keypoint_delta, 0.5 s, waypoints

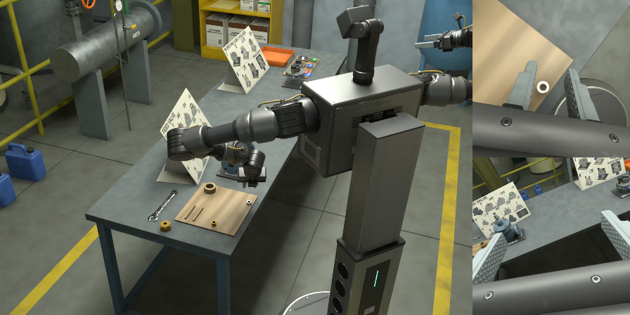R 749 725 1935, -79 29 54, 57 4 82, 110. L 50 1225 1647, -6 87 48, 100 4 6, 33. Base. Camera 2118, 0 55 83, 100 0 0

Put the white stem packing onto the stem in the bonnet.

R501501500500499501500499501 L497525477498493512499497504 B500500500
